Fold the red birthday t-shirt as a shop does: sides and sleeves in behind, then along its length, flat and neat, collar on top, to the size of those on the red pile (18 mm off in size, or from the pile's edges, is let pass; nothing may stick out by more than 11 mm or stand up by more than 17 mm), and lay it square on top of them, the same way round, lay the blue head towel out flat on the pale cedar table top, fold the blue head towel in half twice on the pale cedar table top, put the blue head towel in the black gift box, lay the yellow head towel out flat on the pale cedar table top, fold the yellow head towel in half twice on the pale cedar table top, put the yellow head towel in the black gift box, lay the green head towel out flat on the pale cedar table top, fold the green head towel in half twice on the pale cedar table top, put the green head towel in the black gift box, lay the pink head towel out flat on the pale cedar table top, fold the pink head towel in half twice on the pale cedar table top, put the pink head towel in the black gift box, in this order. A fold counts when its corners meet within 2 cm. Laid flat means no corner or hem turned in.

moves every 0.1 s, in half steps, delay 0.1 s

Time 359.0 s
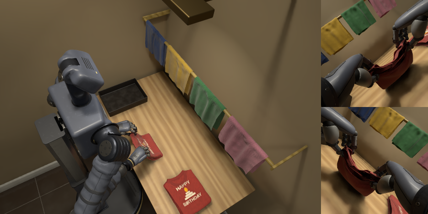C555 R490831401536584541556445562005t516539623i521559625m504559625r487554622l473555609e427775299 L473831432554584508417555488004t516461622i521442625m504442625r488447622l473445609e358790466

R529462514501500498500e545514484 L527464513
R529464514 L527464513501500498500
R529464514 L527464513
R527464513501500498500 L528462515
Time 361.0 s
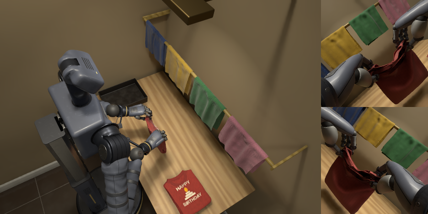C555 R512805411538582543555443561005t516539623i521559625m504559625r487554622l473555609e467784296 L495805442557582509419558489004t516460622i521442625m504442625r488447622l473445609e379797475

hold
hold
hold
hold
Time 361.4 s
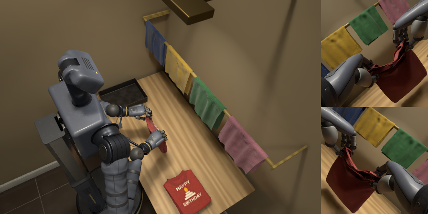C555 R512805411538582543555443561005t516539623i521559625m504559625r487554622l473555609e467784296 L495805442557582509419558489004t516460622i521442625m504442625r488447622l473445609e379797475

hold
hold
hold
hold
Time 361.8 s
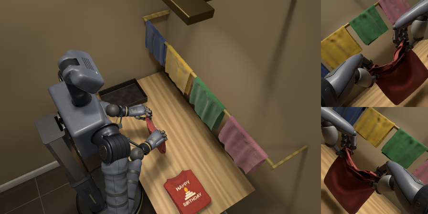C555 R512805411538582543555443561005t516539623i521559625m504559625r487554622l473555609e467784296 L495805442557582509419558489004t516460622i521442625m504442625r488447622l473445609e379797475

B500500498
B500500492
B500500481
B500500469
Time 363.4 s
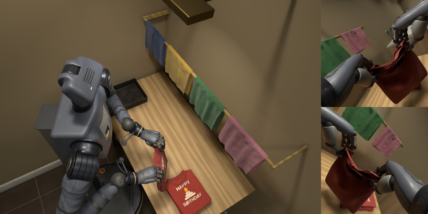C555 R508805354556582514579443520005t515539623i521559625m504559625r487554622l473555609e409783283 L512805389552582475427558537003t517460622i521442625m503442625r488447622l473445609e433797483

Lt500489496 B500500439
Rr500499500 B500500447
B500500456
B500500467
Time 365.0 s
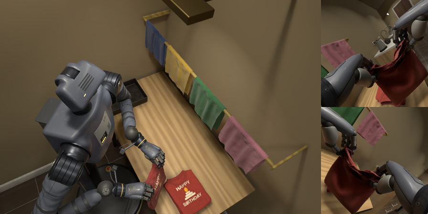C555 R498805334557582501582443501005t515539623i521559625m504559625r487553622l473555609e382784289 L509805368545582463437558552003t517460622i521442625m503442625r488447622l473445609e457796476

R513498501 L518498500
R522498501500504500500 L531498499498504499500
R529498500501506498500 L540498499498506499500
R535498501499508497500 L548498496498508499500
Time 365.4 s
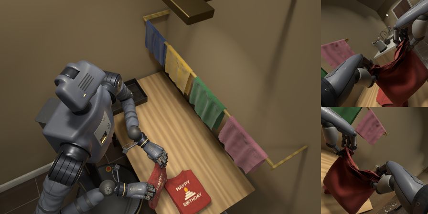C555 R501805334558582500582442499005t515539623i521559625m504559625r487553622l473555609e385786290 L514805367544581462439558553003t517460622i521442625m503442625r488447622l473445609e460796477

R539496501499510497500 L555496495498510499500
R542496500499510497500e538534533 L557496491498510499500
R543498498501510498500e538532533 L557498491498510499500
R541498497501510498500e537528530 L555498490499510497500
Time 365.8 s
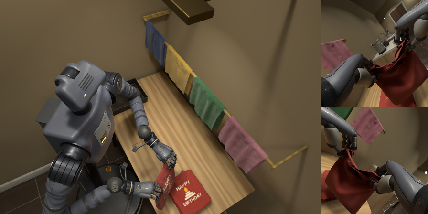C555 R511804334559581495580441493005t514539623i521559625m504559625r487553622l473555609e394794297 L527804366541581458443559557003t517460622i521442625m503442625r488447622l473445609e474792478

R540498499499510497500 L556496489499510497500
R539498496499510497500 L554498488498510499500
R539498496499510497500 L555498486498510499500
R540498494499510497500 L555498486498510499500
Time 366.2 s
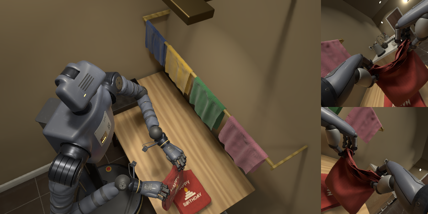C555 R518804333560580491579440488005t514539623i521559625m504559625r487553622l473555609e400798302 L538804363539580454448560560003t517460622i521442625m503442625r488447622l473445609e482788477

R540498494499510497500 L553498485498510499500
R538500494501510498500 L552500482498510499500
R537500495501512498500e532514535 L552500482498510499500
R536500493499514497500e532514539 L551500480498512499500
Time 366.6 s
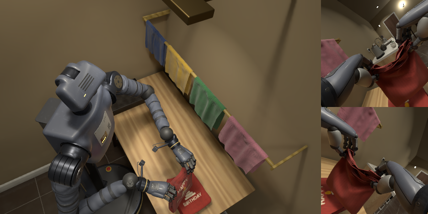C555 R528804332560579486576438481005t514539623i521559625m504559625r487553622l473555609e410802309 L551804359536579450453561564003t517460622i521442625m503442625r488447622l473445609e495781474

R536500493498514499500e533512538 L551500480498514499500
R536500493498514499500e537510530 L552500478498514499500
R536500493499514497500e542506515 L551500475498514499500
R537502491499514497500e547502500 L550502473498514499500
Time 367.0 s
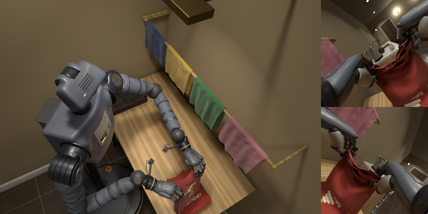C555 R536804330559578479573437474005t514539623i521559625m504559625r487553622l473555609e418804315 L562804354531578446461563567003t517460622i521442625m503442625r488447622l473445609e507773470

R536502488499514497500e550498492 L550502473498514499500
R536502490501514498500e551496491 L550502473498514499500
R534502489500514500500e549494490 L548502472498514499500
R530502492498512499500e543494493 L543502474499512497500
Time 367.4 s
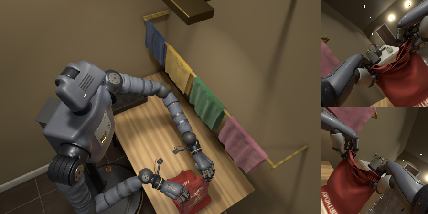C555 R543804328558577473570436467005t514539623i521559625m504559625r487553622l473555609e426804314 L571805349526577442467564570003t517460622i521442625m503442625r488447622l473445609e516764464

R526502492498510499500e535494496 L537500478501510498500
R519500493501508498500e527494495 L525500483500508500500
R511498494501506498500e519494491 L517500488500506500500r500501500
R504500497e510498493 L507502494
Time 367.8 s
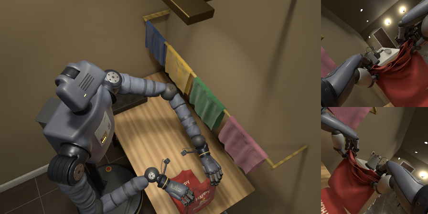C555 R548805326556577469567436462005t514539623i521559625m504559625r487553622l473555609e434802312 L578805345523577440473564572003t517460622i521442625m503443625r488447622l473445609e523756454

hold
hold
hold
hold
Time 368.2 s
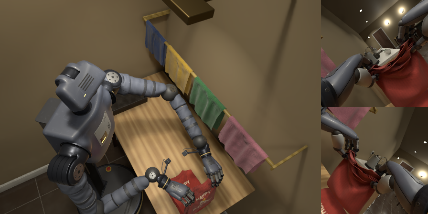C555 R548805326556577468567436462005t514539623i521559625m504559625r487553622l473555609e435802312 L579805344522577440473564572003t517460622i521442625m503443625r488447622l473445609e524755452

hold
L499500497
R499500497
hold
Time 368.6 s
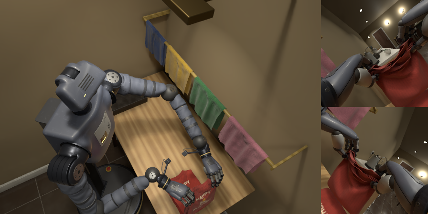C555 R548805326556577468567436462005t514539623i521559625m504559625r487553622l473555609e435802312 L579805344522577440473564572003t517460622i521442625m503443625r488447622l473445609e524755452

hold
hold
hold
hold
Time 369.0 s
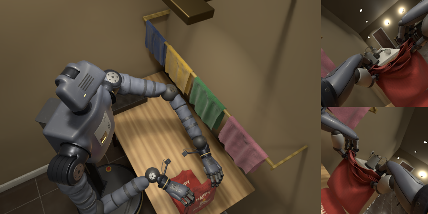C555 R548805326556577468567436462005t514539623i521559625m504559625r487553622l473555609e435802311 L579805344522577440473564572003t517460622i521442625m503443625r488447622l473445609e524755452

R501504498 L502502496
R503510493 L504508491
R508516488 L506516487
R509520486 L507522485
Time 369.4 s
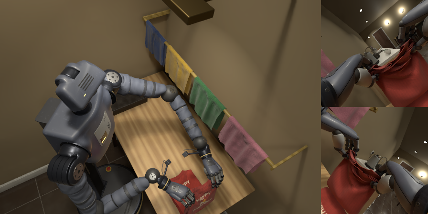C555 R549807324556577468567436462005t514539623i521559625m504559625r487553622l473555609e435802311 L580807342522577440473564572003t517460622i521442625m503443625r488447622l473445609e524756449

R508526488 L508526488498500499500
R504530491 L506530492
R501532498499502502500 L503530499500502500500
R497530505 L497530505502502501500
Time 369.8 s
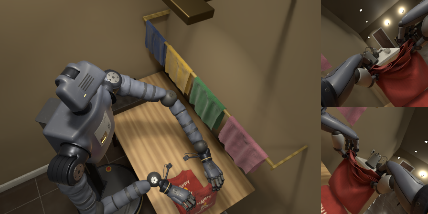C555 R550812322556577468567436462005t514539623i521559625m504559625r487553622l473555609e435802310 L581812340522576439474565572003t517460622i521442625m503443625r488448622l473445609e523759445

R492528516501504503500 L492528512504502502500
R488528521503504504500e502500505 L489530519504502502500
R486526525503504504500e507496494 L487528523504504502500
R485528522e504500500 L486528525504504502500
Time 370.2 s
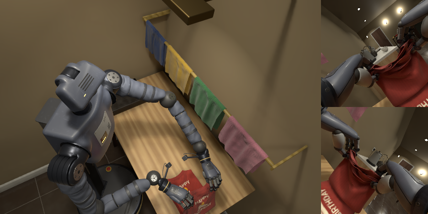C555 R548819326553578468567438460005t514539623i521559625m504559625r487553622l473555609e435802312 L579819343520578441474563573003t517460622i521442625m504443625r488448622l473445609e522761445

R487528523501504503500 L487526523502504501500
R487528523 L487526523502504501500
R487526523501502503500 L487526523503504499500
R487524523501504503500 L487526523
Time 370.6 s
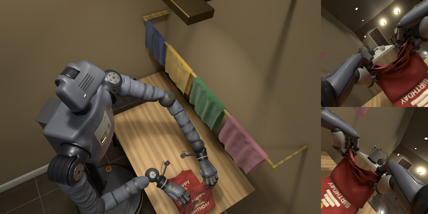C555 R545825331551579467567439458005t513539623i521558625m504559625r487553622l473555609e434803315 L576825349518579442477561576003t517460622i521442625m504443625r488448622l473445609e520763448

R488524521502504501500 L486526520504502502500
R487526523504502502500 L488524521504504502500
R485526522503502504500 L487524523
R487524523501504503500 L487526523502502501500
